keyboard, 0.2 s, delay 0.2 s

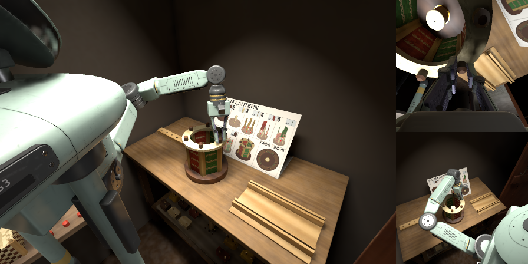R 64 412 628, 2 97 -26, 100 0 6, 17. Base. Camera 631, -3 52 85, 100 7 0

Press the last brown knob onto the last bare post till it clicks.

> r11 x17
